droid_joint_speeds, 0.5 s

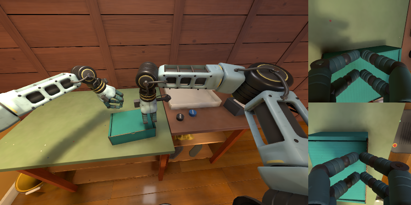R joints 109 30 -96 104 -79 87 73, 450 -62 148, 10 1 -100, -100 0 -10, 0, tips 19 -8 128, 19 7 127, -19 7 127, -19 -6 127. L joints 99 31 -94 76 -73 68 -48, 595 72 139, 18 -40 -90, -5 -92 40, 0, tips 19 8 128, 19 -7 127, -19 -7 128, -19 7 127. Torso joints 620. Base. Head -13 40. Camera 137 -19 509, 74 -17 -65, -22 -97 0

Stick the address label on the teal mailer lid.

[0.06, 0.97, -0.06, 0.72, -0.39, -0.07, -0.23, 0.84, 0.000, -0.008, 0.002, 0.000, 0.006, 0.002, 0.000, 0.008, 0.002, 0.000, -0.011, 0.001, -0.24, 0.58, 0.23, 0.42, 0.45, -0.01, -0.22, 0.89, 0.000, 0.029, 0.013, 0.000, -0.041, 0.022, 0.000, -0.042, 0.023, 0.000, 0.039, 0.023, 0.000, 0.000, 0.000, 0.000, 0.00, 0.00]
